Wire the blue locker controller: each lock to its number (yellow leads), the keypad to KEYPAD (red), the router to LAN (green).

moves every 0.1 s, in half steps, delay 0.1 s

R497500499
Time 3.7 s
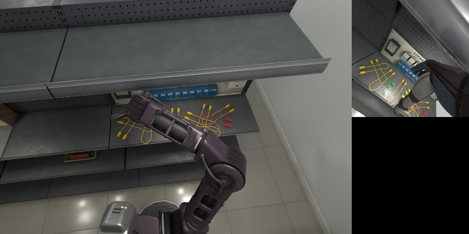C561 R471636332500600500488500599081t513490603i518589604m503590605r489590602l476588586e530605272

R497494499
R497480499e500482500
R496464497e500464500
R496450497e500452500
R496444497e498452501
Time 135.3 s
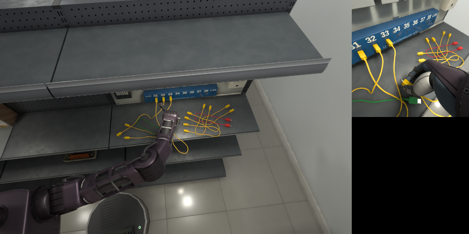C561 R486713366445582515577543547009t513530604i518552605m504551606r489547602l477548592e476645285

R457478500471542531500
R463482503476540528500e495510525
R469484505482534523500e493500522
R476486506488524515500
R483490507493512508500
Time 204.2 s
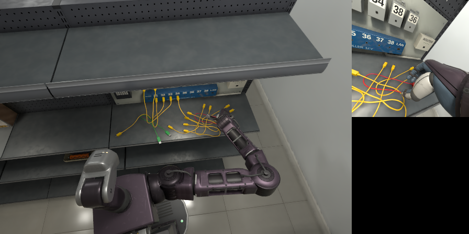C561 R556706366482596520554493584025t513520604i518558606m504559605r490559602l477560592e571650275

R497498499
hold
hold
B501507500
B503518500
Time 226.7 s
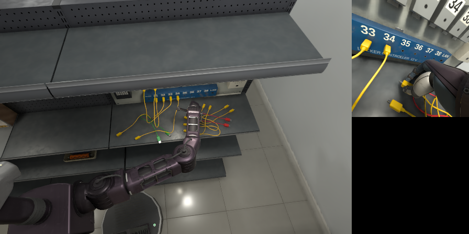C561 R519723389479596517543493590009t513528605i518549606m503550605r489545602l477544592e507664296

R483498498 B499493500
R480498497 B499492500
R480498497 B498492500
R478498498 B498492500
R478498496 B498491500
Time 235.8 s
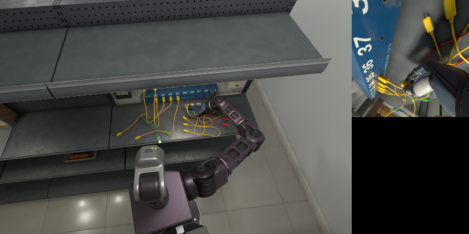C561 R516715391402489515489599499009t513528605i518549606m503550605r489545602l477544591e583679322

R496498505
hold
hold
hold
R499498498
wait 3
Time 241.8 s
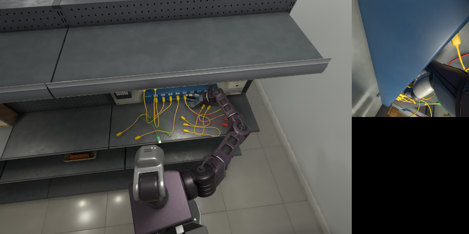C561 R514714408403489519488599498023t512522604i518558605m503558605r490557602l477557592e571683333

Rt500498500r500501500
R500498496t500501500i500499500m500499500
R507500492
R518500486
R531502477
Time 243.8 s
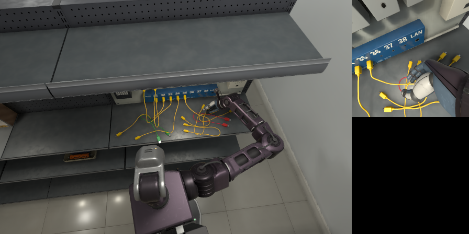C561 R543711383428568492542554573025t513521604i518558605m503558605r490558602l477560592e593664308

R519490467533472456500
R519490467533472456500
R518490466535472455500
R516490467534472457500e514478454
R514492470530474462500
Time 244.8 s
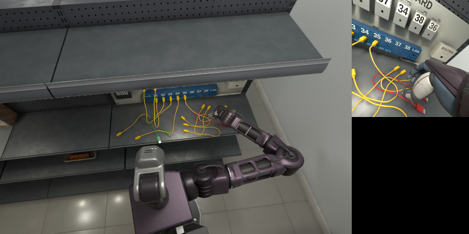C561 R552708372476596512524494597025t513521604i518558605m503558605r490558602l477560592e598655291

R497500499
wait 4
R498500501
hold
hold
hold
B501504500
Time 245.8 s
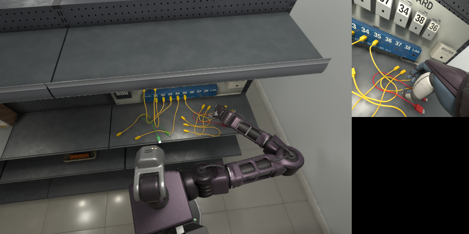C561 R552708372476596512523494597025t513521604i518558605m503558605r490558602l477560592e598655291

B503515500
B505531500
B507545500
B509553500
B510555500
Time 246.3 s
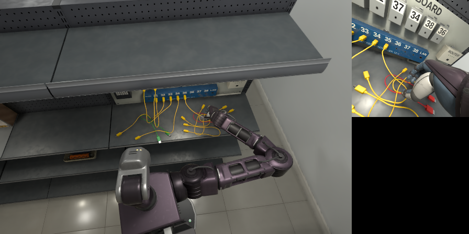C561 R538708370476596512523494597025t513521604i518558605m503558605r490558602l477560592e587655290

R501502502 B508549500
B506538500
B504524500
hold
hold
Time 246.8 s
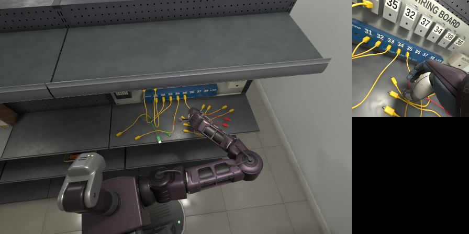C561 R516708367477597512523494597025t513521604i518558605m503558605r490558602l477560592e564654287

hold
hold
hold
hold
hold
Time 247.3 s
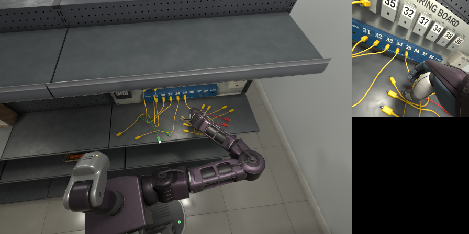C561 R518708368476596512523494597025t513521604i518558605m503558605r490558602l477560592e564654287

hold
hold
hold
hold
R497506499502500499500
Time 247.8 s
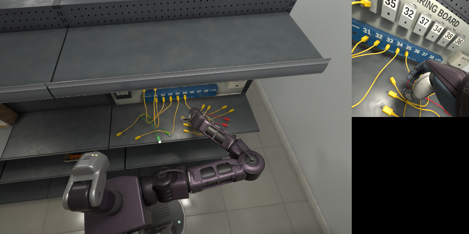C561 R518709368476596512523494597025t513521604i518558605m503558605r490558602l477560592e564654287

R497518499504498498500
R499534498505498497500
R502546499504496498500
R502546499
R502540499498498501500
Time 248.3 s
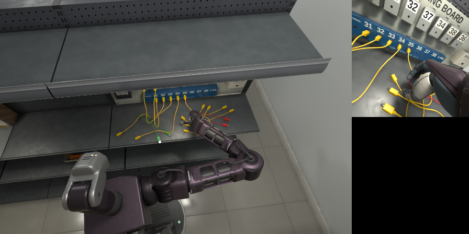C561 R519717368477596514521491597025t513521604i518558605m503558605r490558602l477560592e564656288

R500528500496498502500
R498520501
R497512499498500501500
R497506499
R497504499
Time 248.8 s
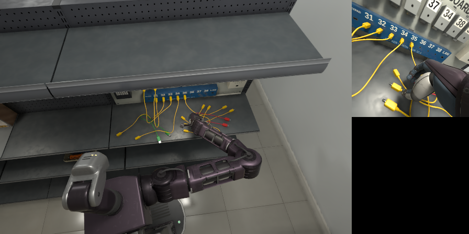C561 R519722367476596512520493598025t513521604i518558605m503558605r490558602l477560592e564657290

hold
hold
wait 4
R490510503
R485522506
R480528506500498500500
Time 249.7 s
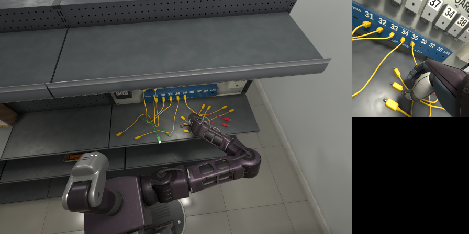C561 R517724368476596512520493598025t513521604i518558605m503558605r490558602l477560592e563658292

R480528506
R482526505
R484524504
R488518504
R492516502
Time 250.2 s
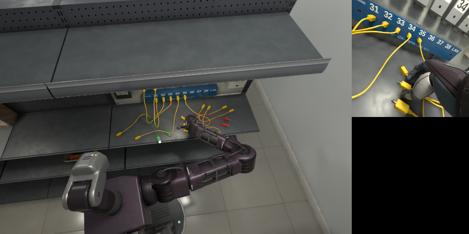C561 R514730369476596512519493598025t513521604i518558605m503558605r490558602l477560592e562661296

R496510500
R497506499
hold
hold
Rt500504500i500497500m500496500r500496500l500495500
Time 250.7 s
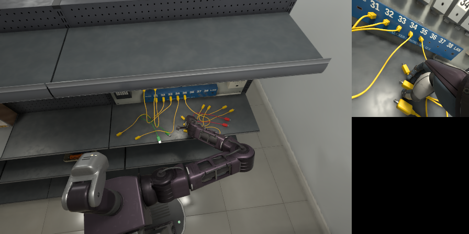C561 R514732369476596512520493598025t513521604i518558605m503558605r490558602l477560592e562662297

hold
Rm500495500r500496500l500494500
Rt500503500i500497500m500495500r500496500l500494500
Rt500503500m500495500r500496500l500494500
Ri500497500m500495500r500496500l500494500
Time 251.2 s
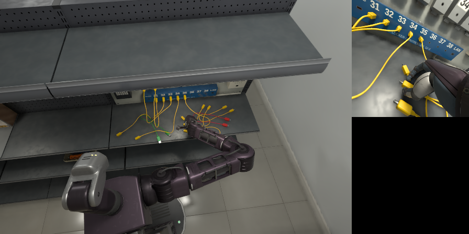C561 R514732370476596512519493598015t513526604i518554605m504553605r490553602l476552592e562662297

Rt500503501i500497501m500495500r500496500l500494500
Rt500503501i500497501m500495500r500496500l500494500
Rt500499500i500496500m500499500r500496500l500494500
Ri500495499r500495500l501494499
Rt500510497i500495498m500497498r500493500l501500499
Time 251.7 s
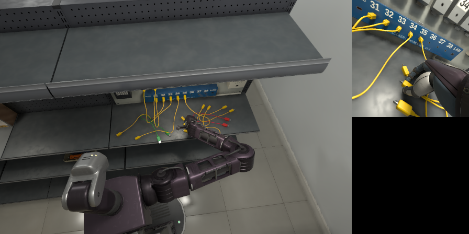C561 R514732370476596512519492598012t513526605i518551606m503550606r490550602l476544592e562662297

Rt501518495i500492497m500495498r500494499
Rt502523493i499491497m500494498r500497499
Rr500497499
Rr500497499
Ri500489496r500497499
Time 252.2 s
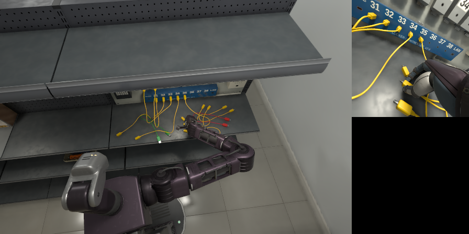C561 R514732370476596512519492598009t513529605i517551606m503549605r490547602l477544591e562662297

hold
hold
hold
hold
Rt501518493i499490496m501495498r500499499l499501501
Rt500508497i499497498m500500499r500503500l499507501
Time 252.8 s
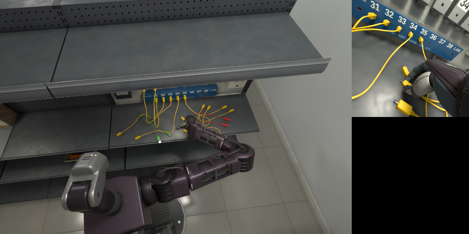C561 R514732370476596512519492598009t513528605i518550606m503549605r490547602l477545592e562662297

Rt499497499i500504500m500506500r500509500l499510501
Rt499493500i500506500m500508500r500509500l500511500
Rt499492500i500506500m500508500r500510500l500508499
Rm500507501r500507500l500505499
Rt500498500i500501500m500506501r500506500
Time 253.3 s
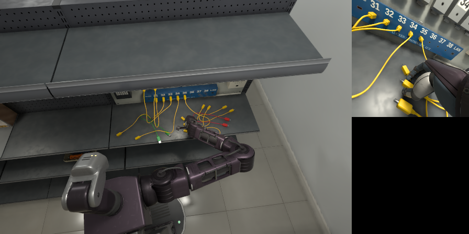C561 R514732369476596512520493598021t513523604i518557605m503555604r490557602l477557592e562662297

Rr500501500
Rt500499500m500504501r500499500
Rr500497500
Rm500502501
hold
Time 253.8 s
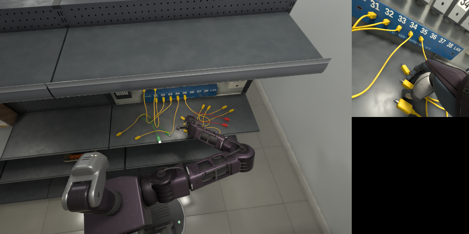C561 R514732369476596512520493598023t513522604i518557605m503559605r490559602l476559591e562662297

Rm500501502
R502502499t500499501
Rt500504501i500495500m500496501r500495500l500495500
Rt500505500m500495500
Rt500506500i500495500m500494500r500496500l500495500
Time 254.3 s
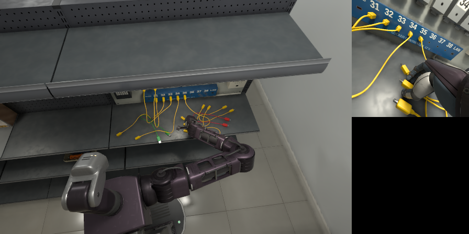C561 R514732369476596512520493598019t513524605i518554605m504556606r490555602l476555592e562662297

Rt500507500i500494500m500494500r500495500l500495500
Ri500495500m500494500r500495500l500495500
R498504496t500501499i500499499m499493499r500495500l500495500
Rt500500499i500500499m499493499r500495500l500495500
Rm500494499r500495500l500495500
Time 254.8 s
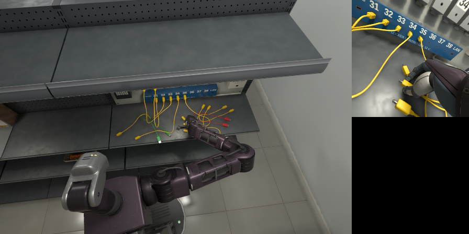C561 R514732370476596512519492598012t512526605i518551606m503551606r490549602l476549592e562662297

Rt500505499i500498500m500499499r500496500l500498500
Rt501513497i499494499m500498499
Rt502519494i499491497m500497498
Rt502521492i499490496m500495498
Ri500489496r500497500l500499500
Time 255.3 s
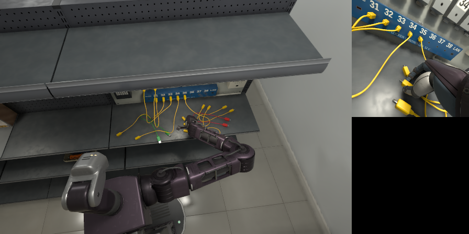C561 R514732370476596512519492598009t513529605i517551605m503549605r490547603l477546592e562662297

hold
hold
hold
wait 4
R499500498t502521492i499488496m501494498
R499494498
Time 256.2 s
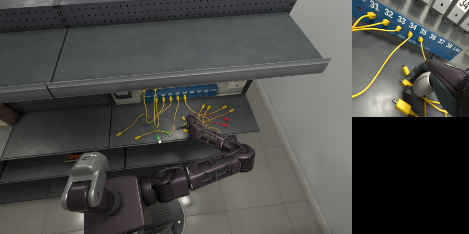C561 R514732370476596512519492598009t513529604i518551606m503549605r489546603l477545592e562662296

R499484498i499487495
R496474497t502522491m500493497r500498499
R495460496496504502500
R494452492492508506500r500496498
R489452488481518516500
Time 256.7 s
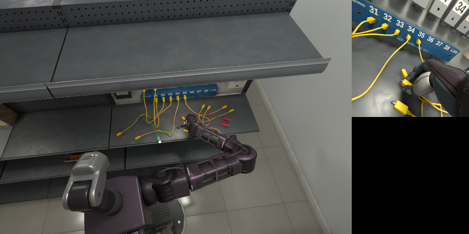C561 R514727369476596511521494598008t513529604i518551606m503550606r489544603l477545592e562660295

R487458484470528525500
R485464483465534527500
R483470484463534528500
R482476487464536530500
R482476491464536530500
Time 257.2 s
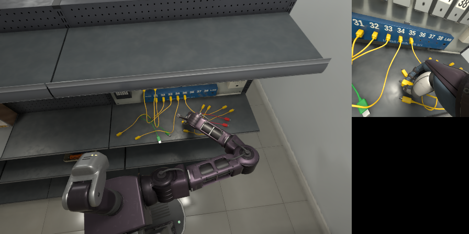C561 R511716365456590495543526587008t514530604i518551606m503550606r489541601l477545592e562659295

R483478493466536529500
R484480495466536529500
R485480497465536527500
R483478498466536529500
R484478499467536528500
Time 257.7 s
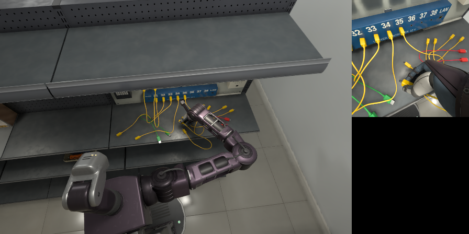C561 R506710363432572488555562556008t514530604i518551606m503550606r489541601l477545592e561660298

R485478501467536528500
R488480502470532525500
R488482504475528522500
R490486503483518515500
R494490501491512509500
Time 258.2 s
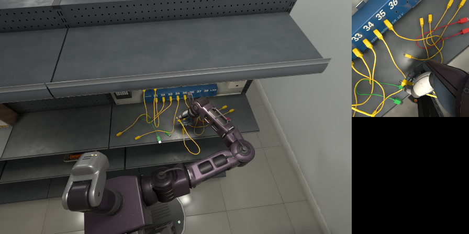C561 R503705364416554493551582525008t514530604i518551606m503550606r489541601l477545592e560661301

R496494500
R497498499498502501500
hold
hold
hold
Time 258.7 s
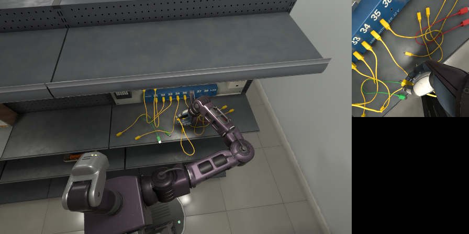C561 R502703364413550495548586518008t514530604i518551606m503550606r489541601l477545592e560661301

B499494500
B498484500
B496472500
B495463500
B494455500
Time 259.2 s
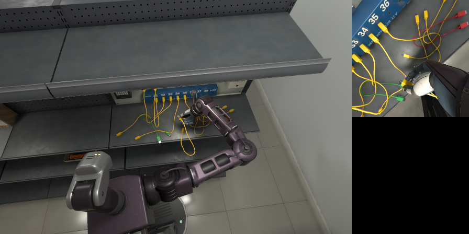C561 R509703365414550495549585518008t514530604i518551606m503550606r489541601l477545592e570661302

B493451500
B492448500
B493449500
B493453499
B494461499
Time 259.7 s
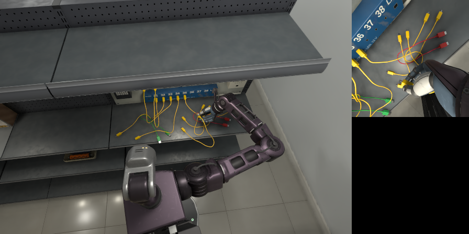C561 R534704369413550495548586518008t514530604i518551606m503550606r489541601l477545592e592661306

B495468500
B497478500
B499490500
R493498499
hold
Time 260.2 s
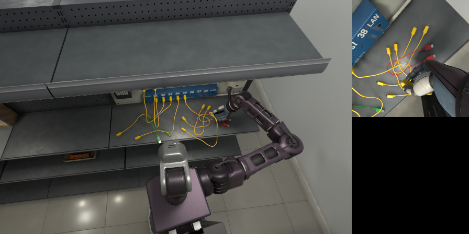C561 R550704370413550495548586518008t514530604i518551606m503550606r489541601l477545592e607661308

hold
hold
hold
hold
hold
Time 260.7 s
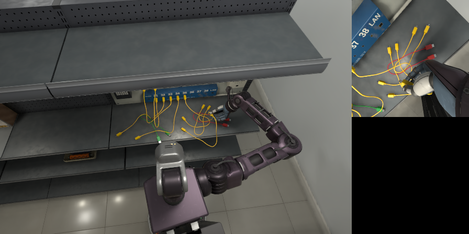C561 R549704371413550495548586518008t514530604i518551606m503550606r489541601l477545592e606661307

hold
R491502505500504509500
R488506511499508521500
R477514521499514532500
R465520532496516540500
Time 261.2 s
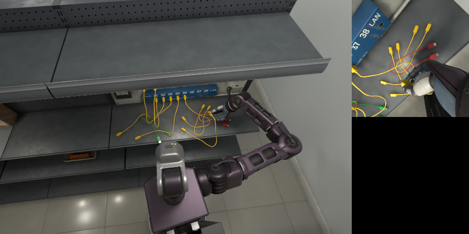C561 R547704372409542498541590516008t514530604i518551606m503550606r489541601l477545592e606662308

R453526540493518547500
R448530547491516548500
R444536554488516547500
R444538554486514543500
R452530547488512533500
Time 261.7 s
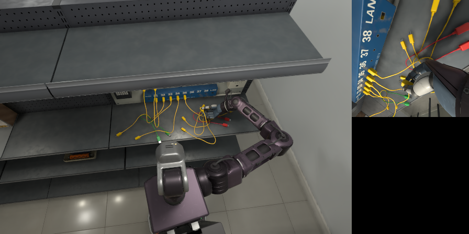C561 R536710383401507509508600506008t514530604i518551606m503550606r489541601l477545592e603669315

R463522537490508523500
R475512526494504514500
R484508517497502508500
R492502511499502503500
R495500507
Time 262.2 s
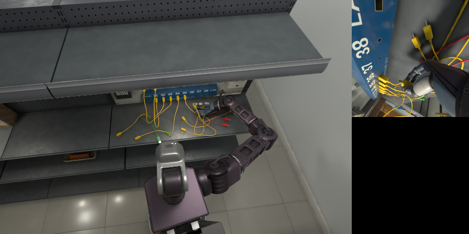C561 R528715392402488515488599499008t514530604i518551606m503550606r489541601l477545592e596678323

R497498504
R498498501
hold
hold
R497500499
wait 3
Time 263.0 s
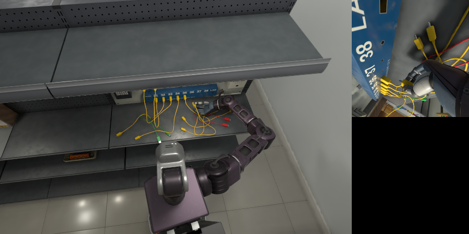C561 R528715393402488515488599498008t514530604i518551606m503550606r489541601l477545592e595678324

hold
hold
R498498496
hold
R498498496
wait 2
R496498513497500499500
R493498531496500500500
R492498540
R493498538497502499500
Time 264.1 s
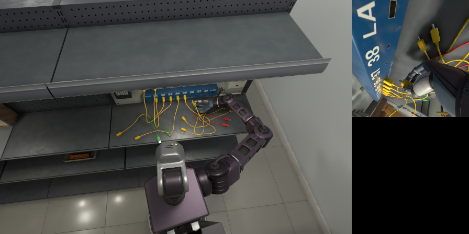C561 R527714398402488515488599496008t514530604i518551606m503550606r489541601l477545592e591680328

R494498532
R495498525
R496500518
R497498511
R497498506
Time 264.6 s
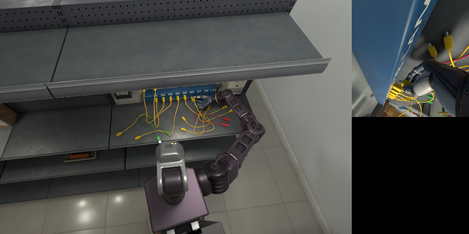C561 R526715405402489516488599496008t514530604i518551606m503550606r489541601l477545592e586681333

R498498505
R497500504
R497498504
R497498504
R497498504
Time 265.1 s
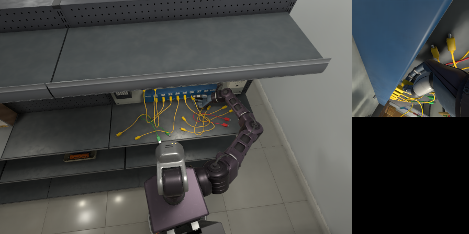C561 R526715406402489516488599496008t514530604i518551606m503550606r489541601l477545592e585682334

R496498505
R497498506
hold
hold
hold
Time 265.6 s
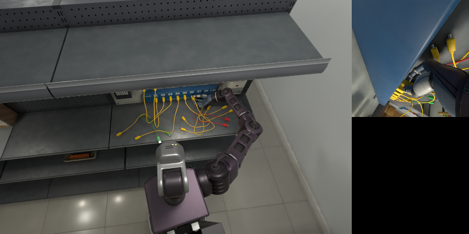C561 R526715406402489516488599495008t513530604i518551606m503550606r489541601l477545592e585682334

R495498507t504530485i499482493m501489495r501499500
R494498510t505535480i498479491m501488494
R495496512t506536479m501487494r501498499
R493496513t505536479r500497499
R490494512500500500500i495480491l500499500
R489494514
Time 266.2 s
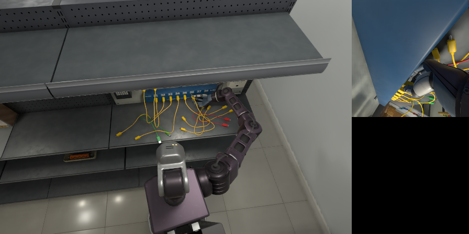C561 R527715407402489516488599495008t512530604i522549605m502551606r490541601l477545592e584682335

hold
Ri500477490r501498499
hold
hold
R488498511
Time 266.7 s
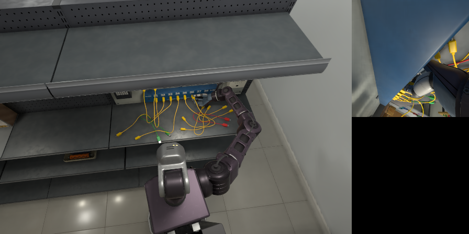C561 R527714408402489516489599495007t511531604i516551606m501551606r490541602l476544592e583682336

R485498515
R483498515
R483500515
R483500515
hold
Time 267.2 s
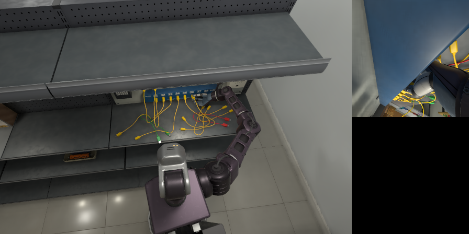C561 R527714408402490516489599495007t511531604i516551606m501551606r490541602l476544592e582682336

hold
R481498516
R480498517
R480498517
R478498518
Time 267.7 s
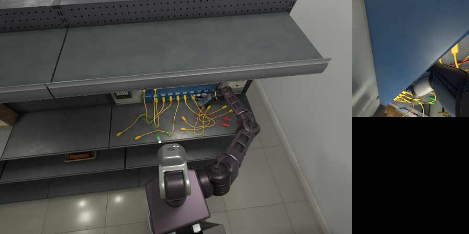C561 R526714408402490516489599495007t510531604i516551606m501551606r490542602l476544592e581682337

hold
hold
hold
R480496522
R479496524
hold
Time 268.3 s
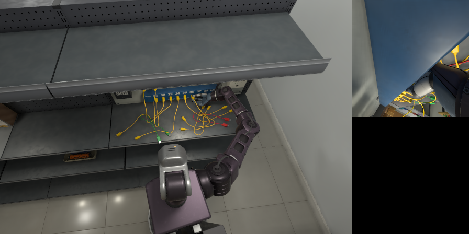C561 R526714408402490516489599495007t509531604i516551606m501552606r489543603l476545592e581682337

R478496523
hold
R478496523
hold
hold
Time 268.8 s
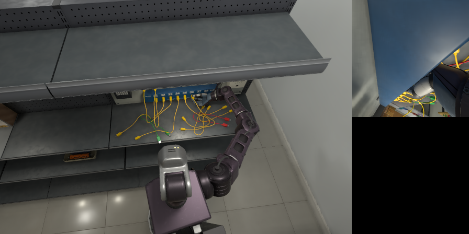C561 R526714409402490516489599495007t508531603i516551606m501552606r489544603l475545592e580682338

R479494524
hold
hold
R484496517
R489496510t509534481r501494497
R493498504t507525488i501484493m503489495r501499498l501503500e516488492
